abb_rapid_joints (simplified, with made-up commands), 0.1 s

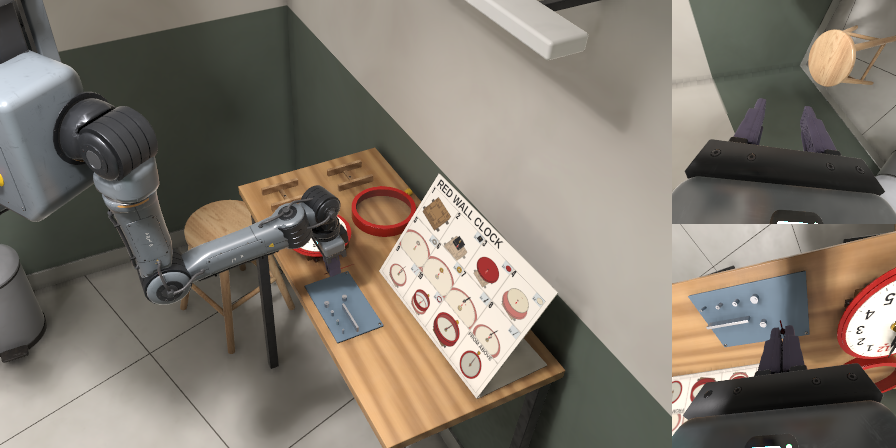R joints -1 -1 34 104 -15 -95 14, 389 -455 83, 10 -9 -99, 54 84 -2, 7. L joints -33 -4 -3 123 6 -35 72, 416 227 129, 82 2 -57, -57 20 -80, 50. Torso joints 587. Base. Camera -573 -1083 1279, 62 40 -68, 54 -84 0
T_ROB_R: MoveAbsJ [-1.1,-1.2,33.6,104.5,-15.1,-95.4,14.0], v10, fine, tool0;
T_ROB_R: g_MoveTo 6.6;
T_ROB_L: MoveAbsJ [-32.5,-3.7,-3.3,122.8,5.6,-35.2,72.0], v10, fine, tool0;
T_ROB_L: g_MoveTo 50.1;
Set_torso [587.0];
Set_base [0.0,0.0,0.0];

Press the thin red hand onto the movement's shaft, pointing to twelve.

T_ROB_R: MoveAbsJ [0.8,0.9,25.4,102.2,-13.0,-95.8,20.1], v400, fine, tool0;
T_ROB_R: g_MoveTo 0.0;
T_ROB_L: MoveAbsJ [-32.5,-3.6,-3.2,122.9,5.5,-35.2,72.1], v10, fine, tool0;
Set_base [0.0,0.1,0.0];
